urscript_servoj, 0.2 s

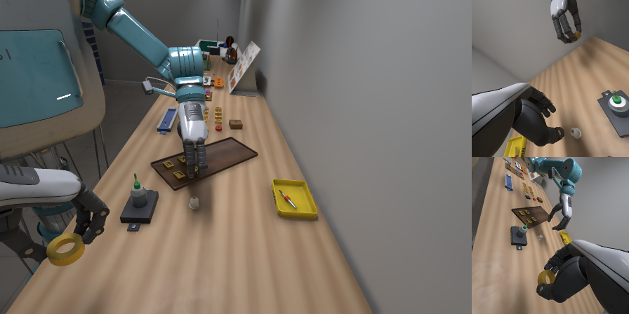R joints 107 44 -125 87 -44 39 122, 513 -197 156, 0 0 -100, 29 96 0, 29, tips 16 24 124, 21 66 125, 4 70 125. L joints 51 23 -49 96 44 -73 10, 522 66 125, -1 -1 -100, -76 65 0, 33, tips 15 -23 124, 21 -71 126, 4 -71 125. Torso joints 386. Base. Camera 776 -279 423, -33 78 -53, 89 45 9
servoj([1.8649, 0.7728, -2.1741, 1.5130, -0.7684, 0.6821, 2.1282]) # right
rq_move(177) # right
set_thumb([0.016, 0.024, 0.124]) # right
set_index([0.021, 0.066, 0.125]) # right
set_middle([0.004, 0.070, 0.125]) # right
servoj([0.8820, 0.4053, -0.8491, 1.6738, 0.7730, -1.2765, 0.1790]) # left
rq_move(169) # left
set_thumb([0.015, -0.023, 0.124]) # left
set_index([0.021, -0.071, 0.126]) # left
set_middle([0.004, -0.071, 0.125]) # left
set_torso([0.386])
set_base([0.000, 0.000, 0.0000])

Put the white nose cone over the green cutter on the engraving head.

servoj([1.8657, 0.7737, -2.1741, 1.5138, -0.7683, 0.6826, 2.1281]) # right
rq_move(216) # right
set_thumb([0.015, 0.033, 0.122]) # right
set_index([0.021, 0.063, 0.124]) # right
set_middle([0.005, 0.064, 0.123]) # right
servoj([0.8401, 0.4034, -0.8637, 1.5990, 0.7484, -1.1837, 0.1257]) # left
rq_move(168) # left
set_index([0.021, -0.071, 0.125]) # left
set_base([0.000, 0.000, 0.0001])
